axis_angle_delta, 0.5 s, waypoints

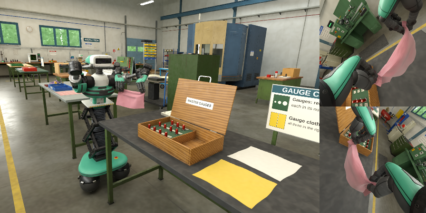R 499 3 277, 0 0 -100, 97 -25 0, 0, tips 16 33 124, 21 47 125, 6 44 124, -13 47 122, -27 49 109. L 646 102 279, 14 9 -99, -24 97 6, 0, tips 14 -38 122, 21 -44 123, 3 -46 125, -13 -47 122, -28 -49 110. Base. Camera 1987 -811 573, -75 62 -25, 63 77 3

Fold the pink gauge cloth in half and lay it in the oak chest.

right position: 0.0 0.0 0.0; rotation: -0.05 -0.55 0.83 0.1; thumb: 0.2 2.5 -1.0; index: -0.2 -1.5 -0.7; middle: -0.1 -0.5 -0.3; ring: 0.0 0.1 0.0; little: 0.0 0.0 0.0
left position: 0.0 0.0 0.0; rotation: 0.67 -0.67 -0.31 0.1; thumb: 0.4 -2.1 -1.0; index: -0.3 1.2 -0.6; middle: 0.3 0.7 -0.4; ring: 0.0 0.0 0.0; little: 0.0 0.0 0.0
base: -1.6 -13.6 -0.2
